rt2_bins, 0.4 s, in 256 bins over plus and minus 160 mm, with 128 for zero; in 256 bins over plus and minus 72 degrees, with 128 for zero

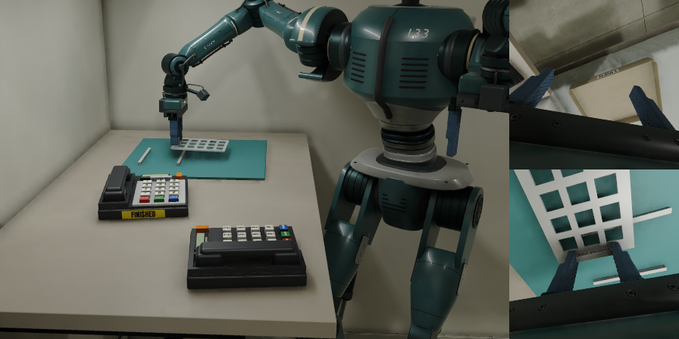R 159 -612 54, 1 -1 -100, 84 55 0, 49. L 397 309 238, 0 0 -100, 0 100 0, 110. Base. Camera 1300 541 497, -75 -58 -32, -61 79 1

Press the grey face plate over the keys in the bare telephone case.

0 163 172 161 129 128 130 165 128 128 128 128 128 128 0 128 128 128
